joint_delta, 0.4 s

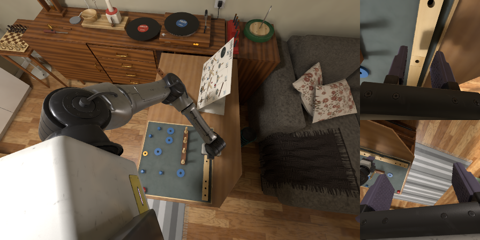R joints 89 46 -81 98 90 -98 52, 546 -252 514, 0 0 -100, 0 -100 0, 94. L joints 46 29 -96 90 48 -66 -47, 389 116 76, 0 0 -100, 86 -51 0, 39. Torso joints 543. Base. Head 66 68. Camera 183 52 907, 16 35 -93, 91 -41 0

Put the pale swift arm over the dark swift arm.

L497492500492496502502500 B500500500 E499500
